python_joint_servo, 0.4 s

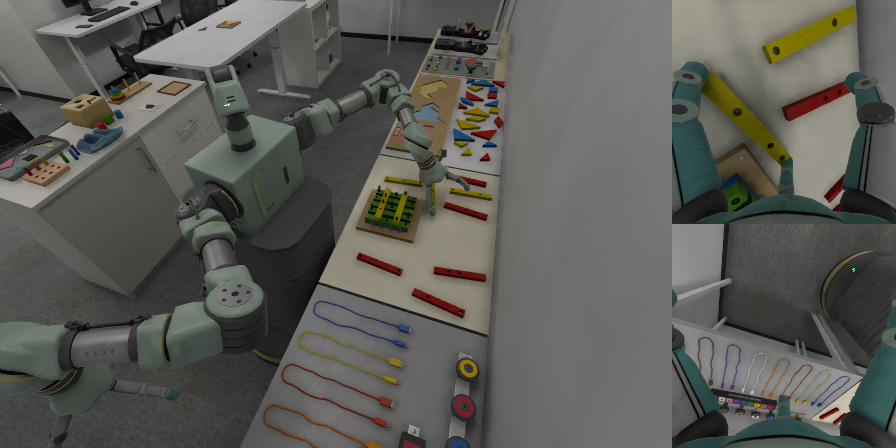R joints 105 24 66 111 26 126 -94, 165 -586 198, 0 0 -100, 0 100 0, 142, tips 0 -108 127, 96 55 129, -96 55 129. L joints 107 67 -117 119 -143 81 56, 514 393 41, 47 17 -87, 82 28 50, 142, tips 0 79 147, 82 -41 141, -79 -40 143. Torso joints 249. Base. Camera 621 -488 838, -36 55 -75, 87 49 -5
right.servo_j([1.838, 0.416, 1.149, 1.933, 0.447, 2.205, -1.644])
right.gripper.move(0.142)
right.move_thumb(0.000, -0.108, 0.127)
right.move_index(0.096, 0.055, 0.129)
right.move_middle(-0.096, 0.055, 0.129)
left.servo_j([1.872, 1.172, -2.049, 2.079, -2.502, 1.411, 0.974])
left.gripper.move(0.142)
left.move_thumb(0.000, 0.079, 0.147)
left.move_index(0.082, -0.041, 0.141)
left.move_middle(-0.079, -0.040, 0.143)
torso.move(0.249)
base.move(0.000, 0.000, 0.000)

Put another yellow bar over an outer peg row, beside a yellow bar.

right.servo_j([1.837, 0.416, 1.151, 1.934, 0.448, 2.205, -1.644])
right.move_thumb(0.000, -0.109, 0.127)
right.move_index(0.096, 0.055, 0.128)
right.move_middle(-0.096, 0.055, 0.128)
left.servo_j([2.058, 1.144, -2.029, 2.118, -2.370, 1.552, 0.857])
left.move_thumb(0.000, 0.080, 0.146)
left.move_index(0.066, -0.038, 0.147)
left.move_middle(-0.064, -0.036, 0.149)
